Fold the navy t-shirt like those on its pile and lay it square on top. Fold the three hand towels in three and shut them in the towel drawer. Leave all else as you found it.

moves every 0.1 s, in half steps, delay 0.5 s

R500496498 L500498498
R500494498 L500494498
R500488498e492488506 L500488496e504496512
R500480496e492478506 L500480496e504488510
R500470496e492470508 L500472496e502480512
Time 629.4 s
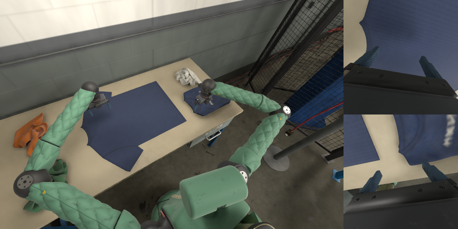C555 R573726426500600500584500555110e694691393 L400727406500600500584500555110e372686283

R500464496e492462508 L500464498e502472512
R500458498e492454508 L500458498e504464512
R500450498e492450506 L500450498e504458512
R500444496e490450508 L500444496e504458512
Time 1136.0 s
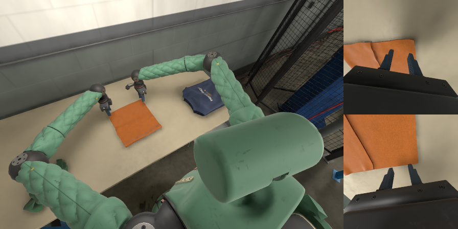C555 R463742450508599489445513582039e575637438 L410740413511599495473507596039e379663292

R498502502506500502500 L498504504502488504500
R498500500504500502500 L500502502502492504500
R500500500 L500500500500494502500
hold
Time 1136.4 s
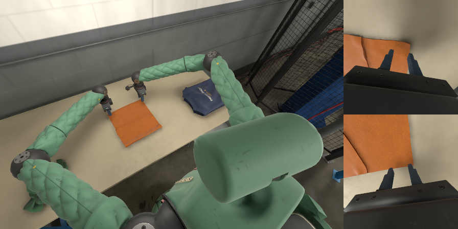C555 R461744452504600496444505583039e575636438 L408744415505600498455504589039e380663294

hold
hold
hold
hold
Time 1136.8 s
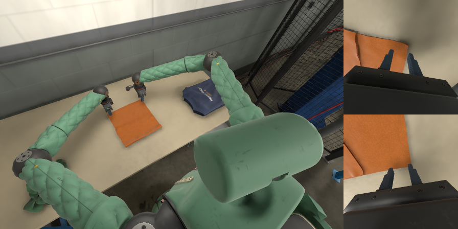C555 R461746453501600500444500583039e575636438 L407746417501600500445501584039e380664295

L500496496
hold
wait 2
R500506498 L502506496
R500516500 L504518494
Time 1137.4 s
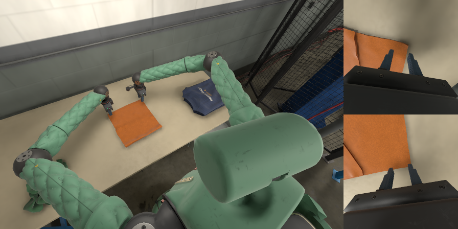C555 R461746453501600500444500583039e575636438 L407746417501600500444501583039e381664295

R500528500500500502500 L506530492502500502500
R500532500 L506534492
R500530498 L504530492
R500520498e474522493 L502522496
R500508500 L502510496
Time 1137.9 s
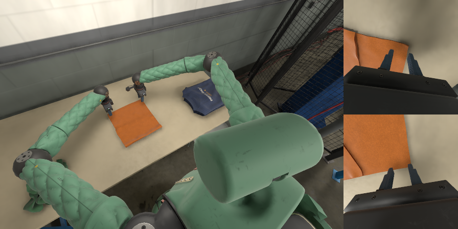C555 R461747453501600500444500583039e575637438 L407747416501600500444501583039e381664295

hold
hold
hold
R502498498
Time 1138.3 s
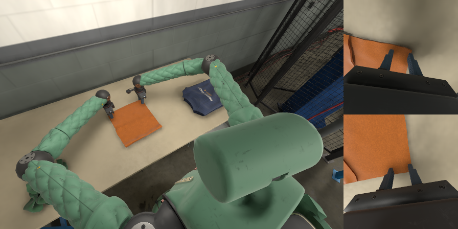C555 R460753453500600500444500583039e574641437 L408753415500600500444500583039e381668294

R502500498 L502500498
R502502498 L502502498
R500502498 L502504498
R500504498 L502504498
R502504498 L502506498
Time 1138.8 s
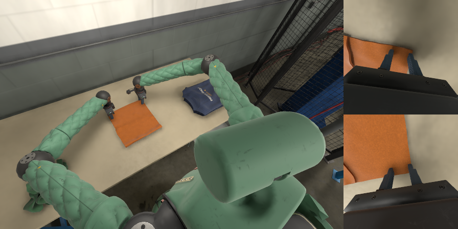C555 R460755454500600500444500583039e573641437 L408755415500600500444500583039e382668294

R502504498
hold
hold
hold
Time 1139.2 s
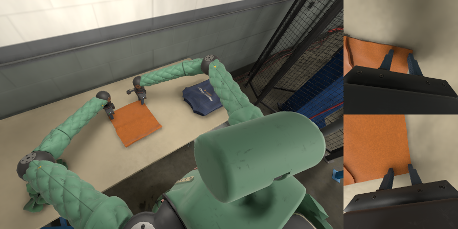C555 R460756454500600500444500583039e573642437 L408756415500600500444500583039e382668294

hold
hold
R502504496500502500496 L502502498500500500497
R504504496 L502502496
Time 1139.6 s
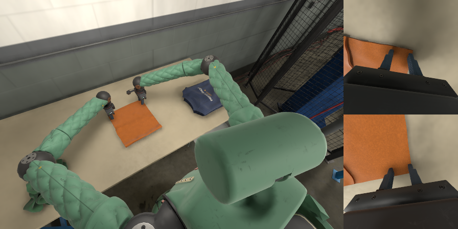C555 R460756453500600500444500583039e573642437 L408756415500600501444499583038e382669294

R504502494500500500494 L504504494500500500490
R506502494 L504502494
R506504494500500500496 L504502494500500500497
R506502494 L506504492
R506502492500500500495 L504504492500500500495
R506504492 L504502492
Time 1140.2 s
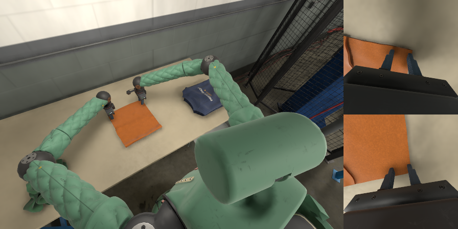C555 R460756453500600500445500583035e573642437 L408756415500600500444500583036e382669294

R506504492500500500495 L504504494500500500496
R506502492 L504504494
R506504494500500500494 L504502494500502500494
R506504494 L506504492
